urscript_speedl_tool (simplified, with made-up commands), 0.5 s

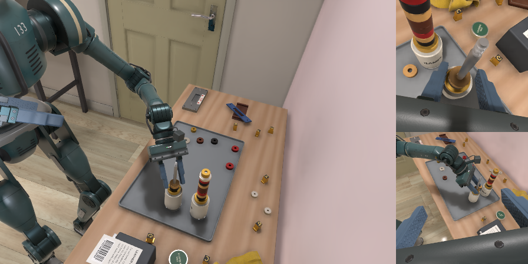R -264 329 395, 65 56 52, 73 -28 -62, 110. L -6 633 487, 28 70 -66, -92 -1 -39, 41. Base. Camera 758, 7 66 75, 99 -10 0

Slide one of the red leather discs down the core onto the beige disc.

right: speedl(in_tool([0.000, 0.000, 0.000, 0.00, 0.00, 0.00]), a=5)
right: rq_move(0)
left: speedl(in_tool([-0.049, -0.028, -0.084, 0.04, 0.01, -0.03]), a=5)
left: rq_move(138)
set_base([0.000, 0.000, 0.000])
